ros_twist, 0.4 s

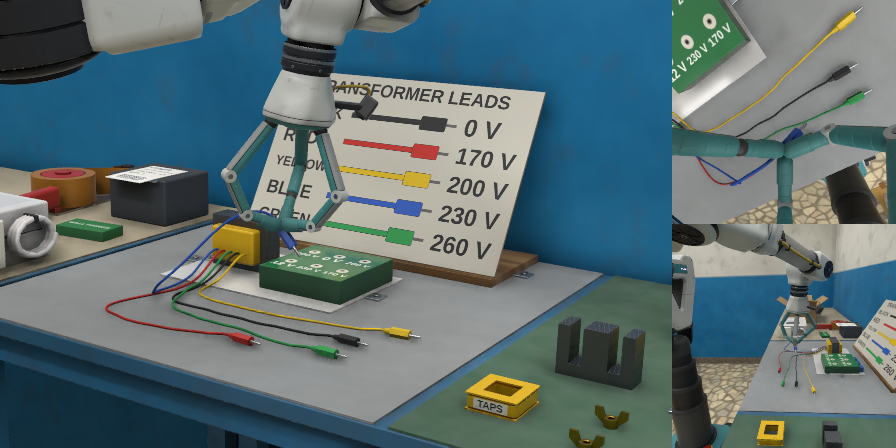R 520 -16 101, -8 12 -99, -86 -51 1, 1, tips 0 -6 167, 5 3 166, -7 5 168. Camera -420 -819 432, 77 59 -24, 61 -79 2

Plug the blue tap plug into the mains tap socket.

twist: {linear: {x: 0.211, y: 0.068, z: 0.009}, angular: {x: 0.97, y: 0.04, z: -0.39}}
gripper: {position: 0.000}
thumb: {thumb_x: 0.000, thumb_y: 0.000, thumb_z: 0.000}
index: {index_x: -0.002, index_y: -0.001, index_z: -0.001}
middle: {middle_x: 0.000, middle_y: 0.000, middle_z: 0.000}
